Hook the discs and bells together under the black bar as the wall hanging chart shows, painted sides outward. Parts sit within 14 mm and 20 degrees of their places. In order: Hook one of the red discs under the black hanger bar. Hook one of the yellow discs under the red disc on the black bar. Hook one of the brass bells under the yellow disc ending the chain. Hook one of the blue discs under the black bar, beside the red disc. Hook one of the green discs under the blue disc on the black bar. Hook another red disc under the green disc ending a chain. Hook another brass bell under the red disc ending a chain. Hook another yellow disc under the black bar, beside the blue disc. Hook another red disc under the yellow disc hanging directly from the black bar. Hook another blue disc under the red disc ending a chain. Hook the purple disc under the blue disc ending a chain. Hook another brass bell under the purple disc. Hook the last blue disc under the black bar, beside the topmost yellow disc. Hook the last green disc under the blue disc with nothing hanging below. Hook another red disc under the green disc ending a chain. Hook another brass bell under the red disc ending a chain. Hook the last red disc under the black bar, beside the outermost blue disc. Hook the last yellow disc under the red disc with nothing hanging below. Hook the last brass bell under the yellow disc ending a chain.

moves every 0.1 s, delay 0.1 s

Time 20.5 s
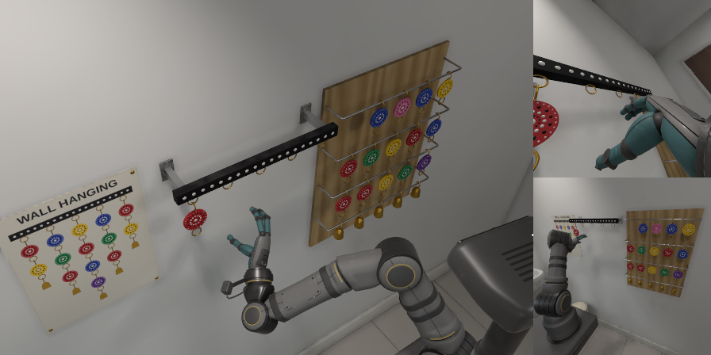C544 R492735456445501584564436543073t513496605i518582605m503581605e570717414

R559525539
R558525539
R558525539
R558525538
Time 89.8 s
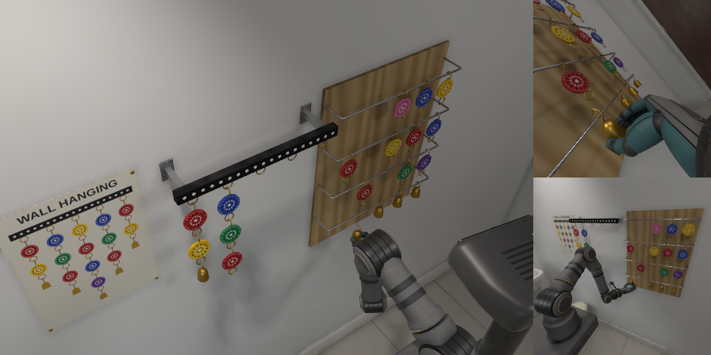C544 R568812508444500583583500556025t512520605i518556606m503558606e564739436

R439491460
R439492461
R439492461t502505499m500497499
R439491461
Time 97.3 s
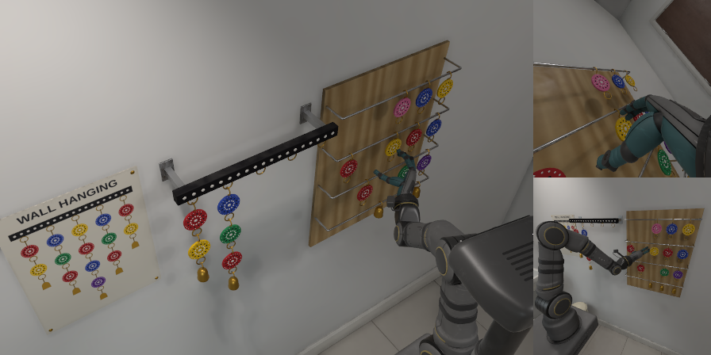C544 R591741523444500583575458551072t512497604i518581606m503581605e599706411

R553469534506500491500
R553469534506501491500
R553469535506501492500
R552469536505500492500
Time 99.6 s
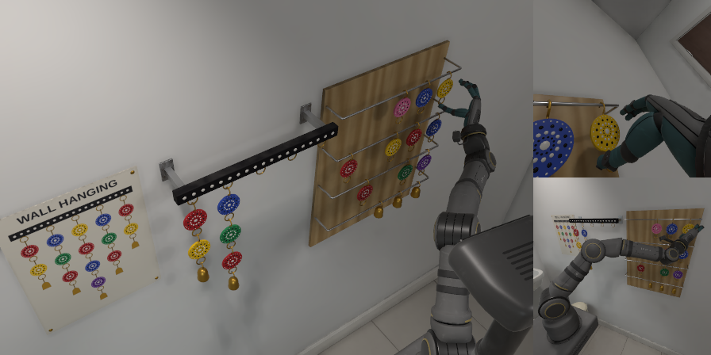C544 R632715559444500583564436542072t512497604i518581606m503581605e608724440

R497498504
R494498509
R489498516
R486499521
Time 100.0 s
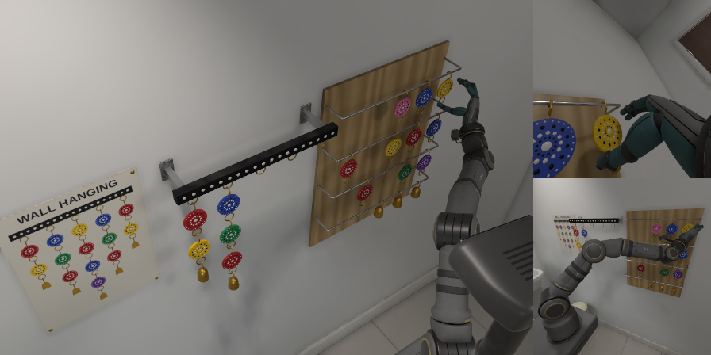C544 R630714561444500583563435542072t512497604i518581606m503581605e608725442

R486500522
R487500520
R490500515
R492499511
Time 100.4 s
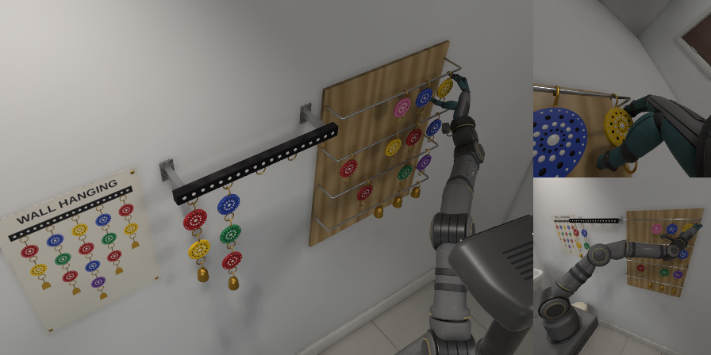C544 R626714568444500583563435543072t512497604i518581606m503581605e608730446

hold
hold
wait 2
Rt500507501i500496500m501495500
R500500501t500512501i500490500m501489500
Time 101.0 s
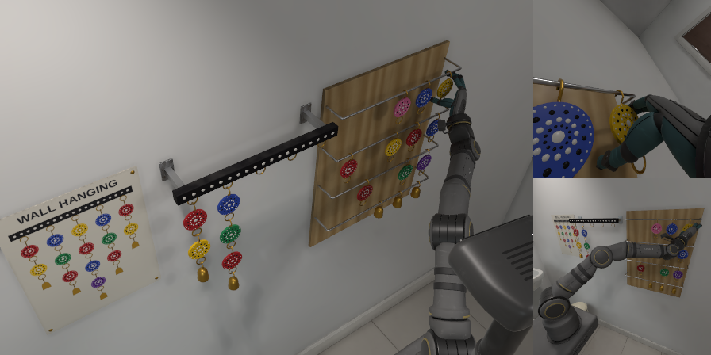C544 R625714569444500583564436542072t512497604i518581606m503581605e608732447

Rt500512500i500490500m500488500
Rt500510500i500490500m500488500
Rt500508500i500490500m500488500
Rt500510500i500490500m500488500
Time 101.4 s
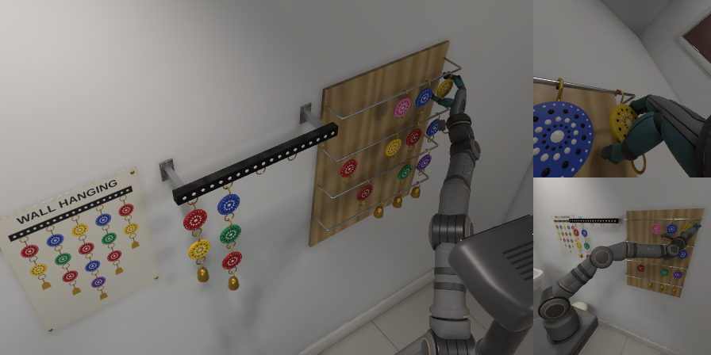C544 R625714569444500583564436542046t513510605i518569606m503567606e608732447

Rt500497500i500502500m500488500
Rt500501499i500499499m500501499
R500497500
R500493499t501506499i500494499m500503499
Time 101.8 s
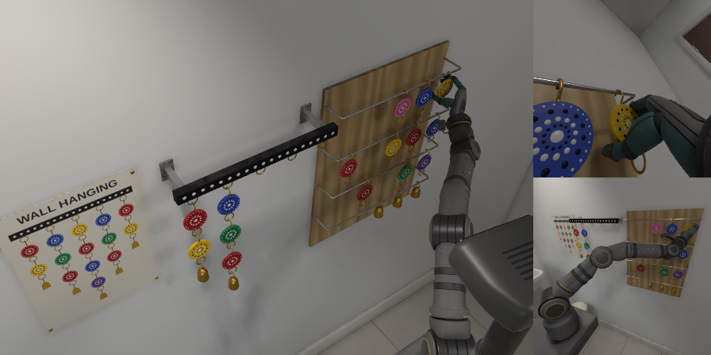C544 R625714569444500583564436542039t512511605i518567605m504558605e608732447

R503490496
R506491490
R512494481e496485489
R517497473t500503500
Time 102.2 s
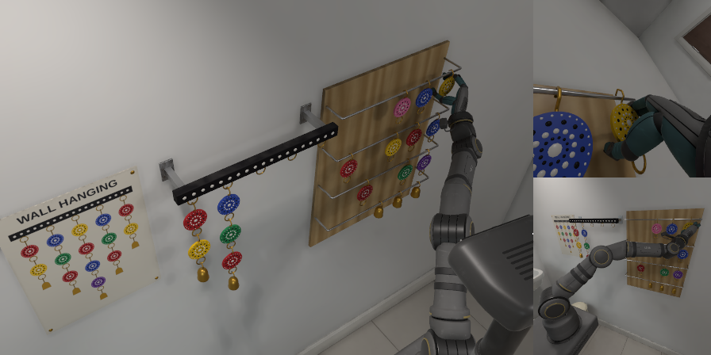C544 R626712568444500583564436542036t513514604i518564605m504560605e608729445

R518498464
R515500456
R498502452
R475504453
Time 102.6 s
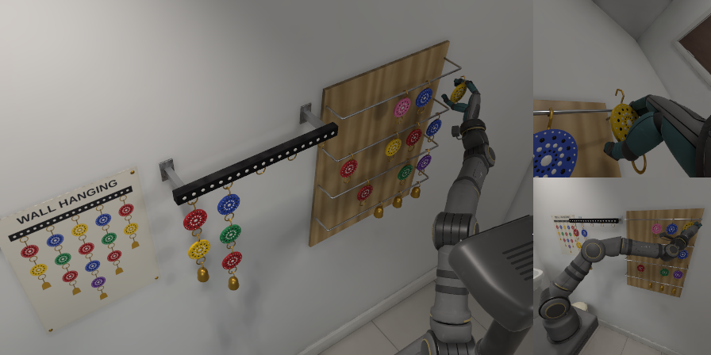C544 R631711558445500583564435542036t513514604i518564605m504560605e607723439

R454505456
R442505459
R438506460
R437506460
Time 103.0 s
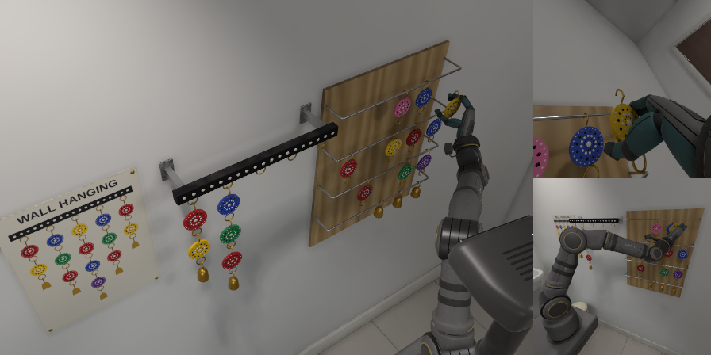C544 R618713540445499584564436542036t513514604i518564605m504560605e602709419

R437506460
R437506461
R437506461
R437506461
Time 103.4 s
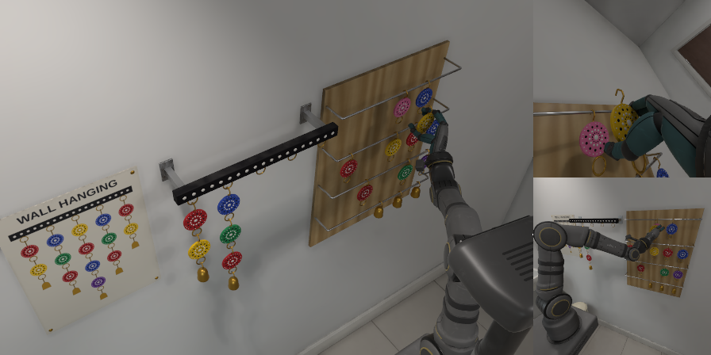C544 R598715527445499584564436542036t513514604i518564605m504560605e603705404

R437506461
R437506461
R438506461
R438506461
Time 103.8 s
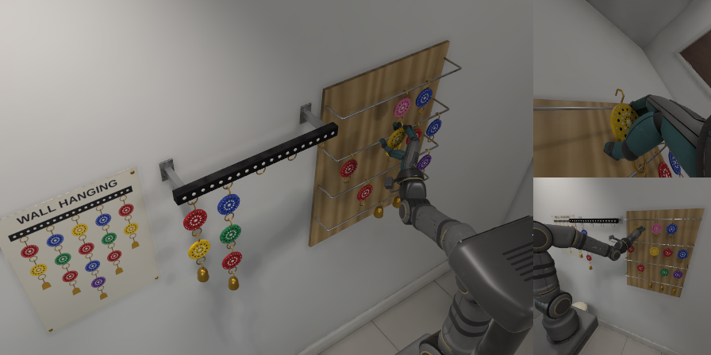C544 R577717513445499583564436542036t513514604i518564605m504560605e606704395

R439506461
R439506461
R439505461
R439506461
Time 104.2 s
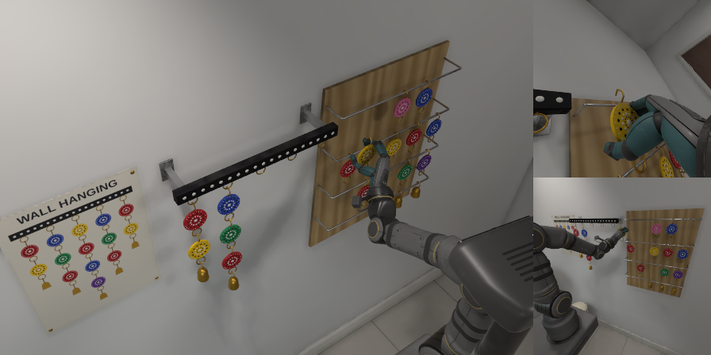C544 R559718501445500583564436542036t513514604i518564605m504560605e606704392

R439506462
R439506462
R439506462
R439505461
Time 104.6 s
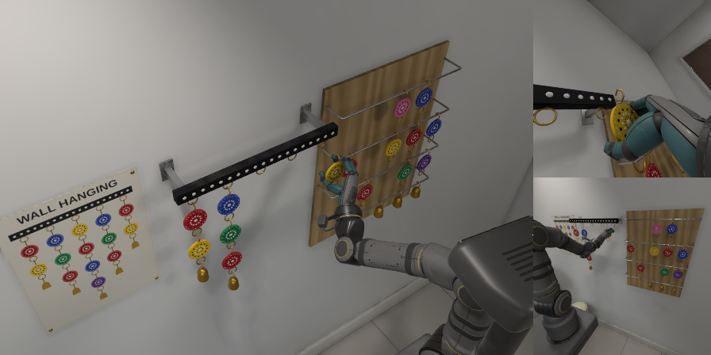C544 R537721486445500583564436542035t513514604i518564605m504560605e601704395

R440505464
R442505468
R447504475
R455504482
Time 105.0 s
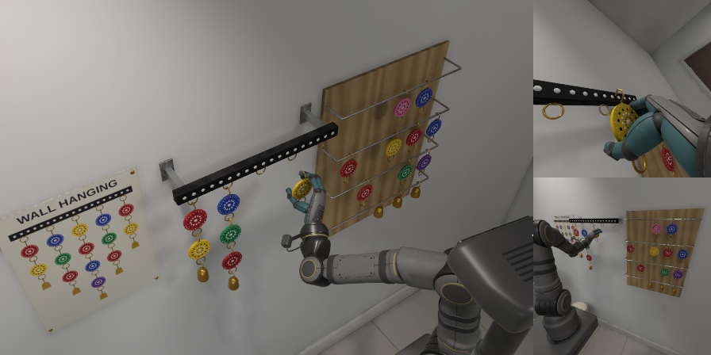C544 R517722474445500583564436542035t513514604i518564605m504560605e590706400

R465503488
R475502493
R484500496
hold
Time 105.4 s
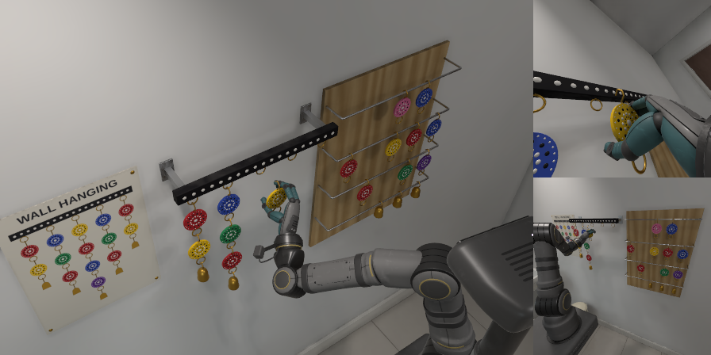C544 R505723469445500583564436542035t513514604i518564605m504560605e583708403

hold
hold
R501500501
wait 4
R502500502
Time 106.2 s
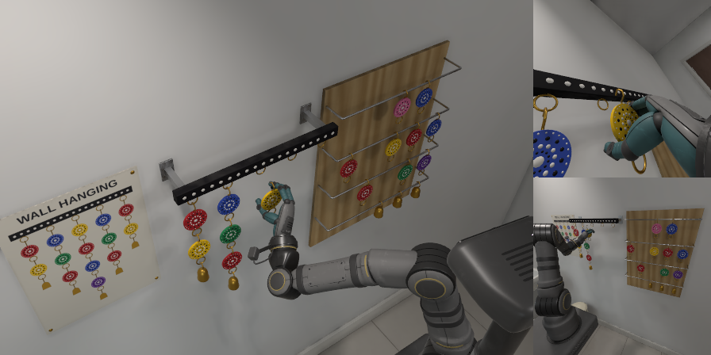C544 R504723469445500583564436542035t513514604i518564605m504560605e583708403

hold
hold
hold
hold
R497499506499500500500
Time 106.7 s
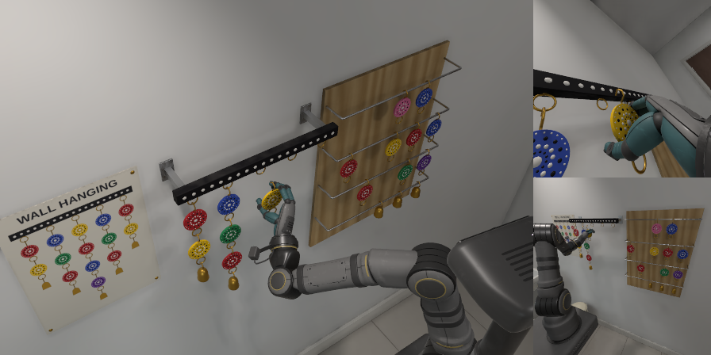C544 R504723469445500583564436542035t513514604i518564605m504560605e583708403

R494499512499501500500
R490499519498501500500
R488499523498501500500
R488499522
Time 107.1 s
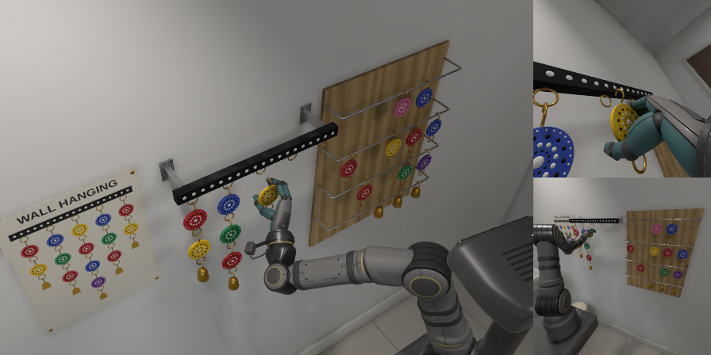C544 R501723474445501584564436543035t513514604i518564605m504560605e580709405

R489499519
R492502515
R495505511
R498507507
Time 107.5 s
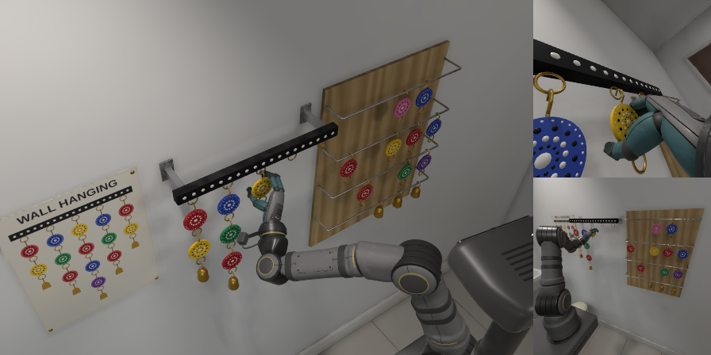C544 R498724479446502584564437543035t513514604i518564605m504560605e577712408

R499508503
hold
R501503500
hold
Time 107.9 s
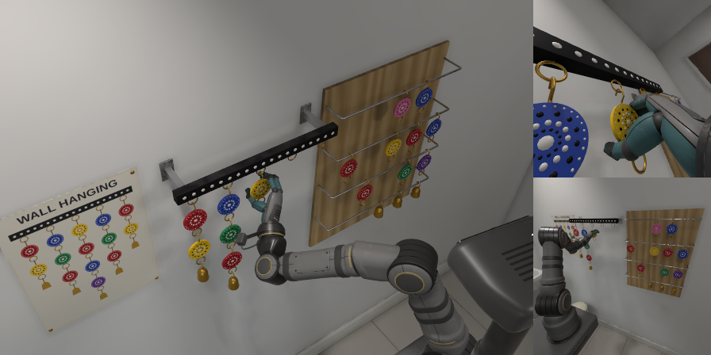C544 R497726480446502584564436543035t513514604i518564605m504560605e576712409

hold
hold
Rt501502500i499498500
R501500501t500501500i500499500
Rt500499500i500501500m500501500
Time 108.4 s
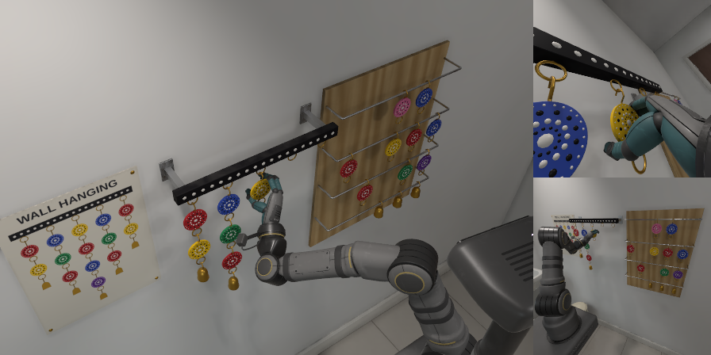C544 R497726479445502584564436543036t513514604i518564605m504560605e576712409

Rt500498500m500502500
R500500501t500498500i500502500m500503500
R501500500t500498500i500503500m500503500
R505500495t500494500i500506500m500507500
R510500488t500489500i500512500m500514500
R516499479500501501500t500486500i500514500m500517500
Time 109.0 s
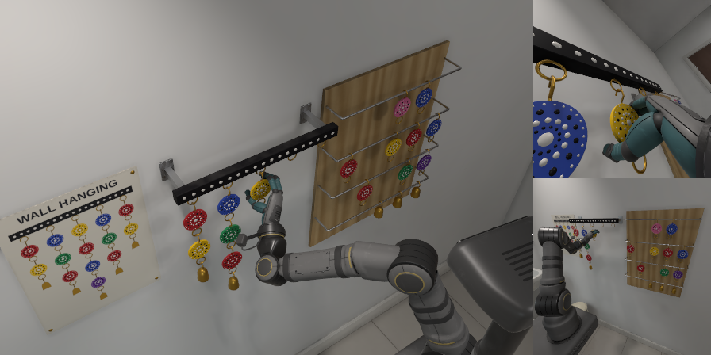C544 R498726479445502584564436543043t513510604i518568605m503564605e576712408

R522500473t500490500i500510500
R531502476m500507500
R540506485500500500500
R548512504
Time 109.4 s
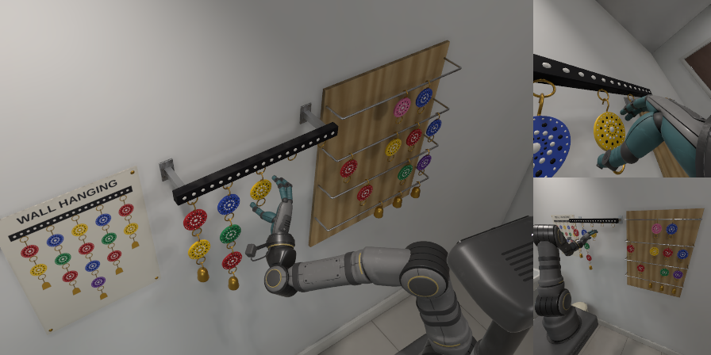C544 R504726471446501584565437543071t512498604i518581605m503580605e581709404

R552517520
R554520532
R554521535
R554521536500500500500
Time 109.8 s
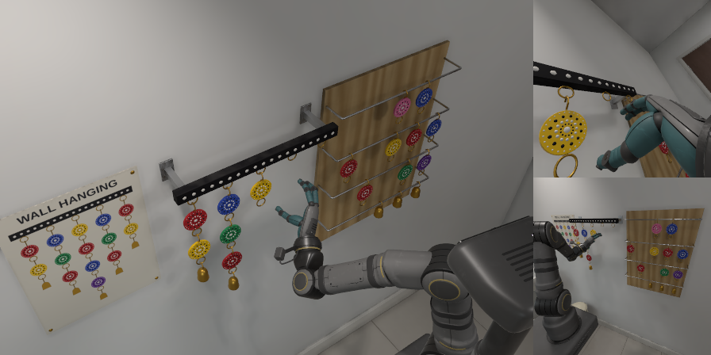C544 R523732477445501584564437543072t512497604i518582605m503581605e592705401

R555520536
R555521536
R554521536500500500500
R553521537
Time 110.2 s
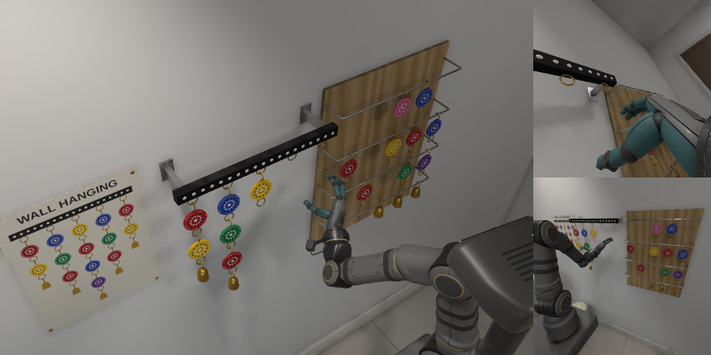C544 R538738487445501584564436543072t512497604i518582605m503581605e594705401

R551521538
R545519539500500500500
R537517539
R528514536501499500500
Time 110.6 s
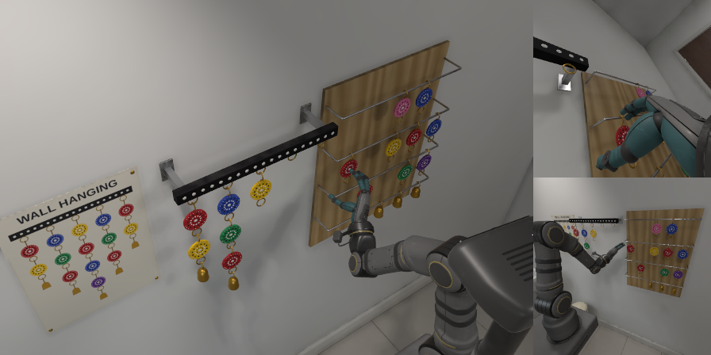C544 R555745500445501583564436543072t512497604i518582605m503581605e594706407

R520511531
R514508523
R509505516
R505502510
